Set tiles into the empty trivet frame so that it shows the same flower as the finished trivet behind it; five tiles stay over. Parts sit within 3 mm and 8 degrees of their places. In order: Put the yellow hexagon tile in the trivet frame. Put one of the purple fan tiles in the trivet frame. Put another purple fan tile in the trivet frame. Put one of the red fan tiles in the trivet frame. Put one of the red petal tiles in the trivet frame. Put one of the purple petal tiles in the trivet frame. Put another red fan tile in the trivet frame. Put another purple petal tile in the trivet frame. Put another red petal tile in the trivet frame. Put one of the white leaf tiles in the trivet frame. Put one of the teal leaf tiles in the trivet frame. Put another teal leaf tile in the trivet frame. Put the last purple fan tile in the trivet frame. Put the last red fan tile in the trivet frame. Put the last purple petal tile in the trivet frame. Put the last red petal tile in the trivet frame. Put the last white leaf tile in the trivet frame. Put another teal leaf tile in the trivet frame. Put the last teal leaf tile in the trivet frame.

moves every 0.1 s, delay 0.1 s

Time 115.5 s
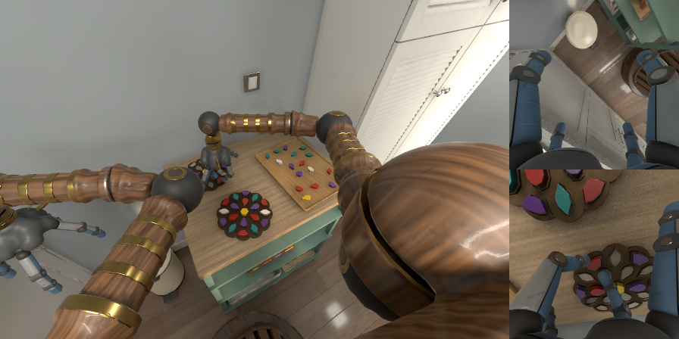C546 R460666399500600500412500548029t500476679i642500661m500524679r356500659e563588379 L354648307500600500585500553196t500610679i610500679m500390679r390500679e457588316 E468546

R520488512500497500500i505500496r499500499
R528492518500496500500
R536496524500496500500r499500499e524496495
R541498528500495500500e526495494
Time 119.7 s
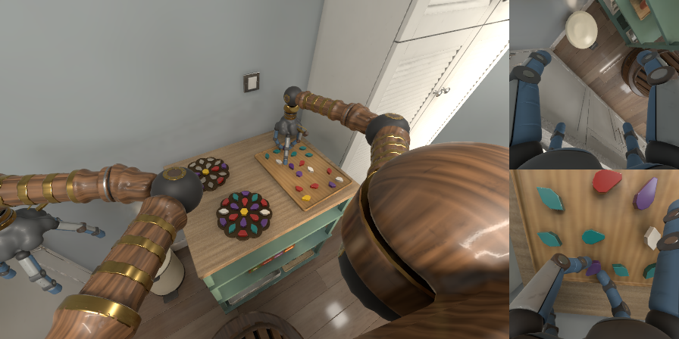C546 R541671456500600500401500513022t500480679i644500659m500521679r357500660e596585367 L353648306500600500585500553196t500610679i610500679m500390679r390500679e456588316 E468546

R499483498i498500501r503500503
R495481496500498500500e497490503
R489482492500496500500
R479487486500493500500i498500502r499500499
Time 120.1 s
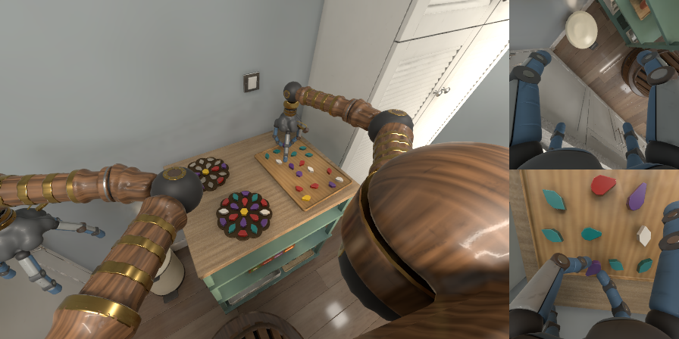C546 R539664454500600500401500510022t500480679i642500661m500521679r360500663e597581368 L353648306500600500585500553196t500610679i610500679m500390679r390500679e456588316 E468546

R469492481500489500500
R460495477500486500500e487500507
R454497474500485500500e485497508
R452498472500484500500
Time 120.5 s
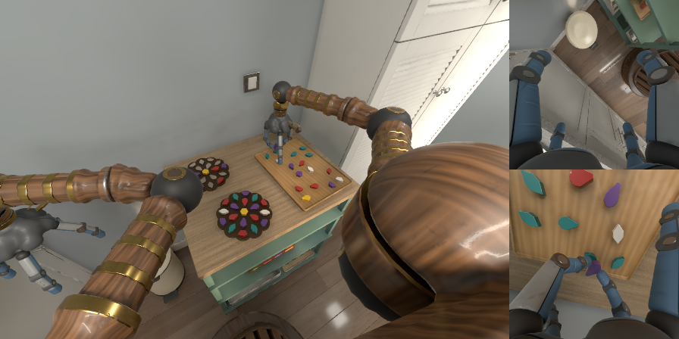C546 R522662445500600500400500491022t500480679i640500663m500521679r361500664e594580369 L353648306500600500585500553196t500610679i610500679m500390679r390500679e456588316 E468546

R453499472500483500500
R452499472499483500500e478503509
R453499472499484500500e474501511
R453498472500484500500e474502510
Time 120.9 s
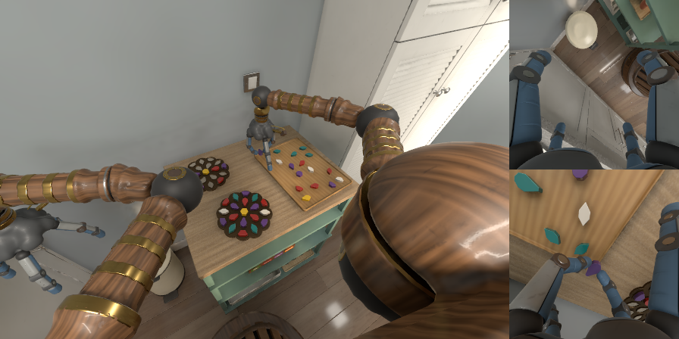C546 R502662434501600500406501466022t500480679i640500663m500521679r361500664e586581373 L353648306500600500585500553196t500610679i610500679m500390679r390500679e456588316 E468546

R453498472500484501500e473502510
R452499472500484501500e471500510
R452499472500484500500
R453498472500483500500
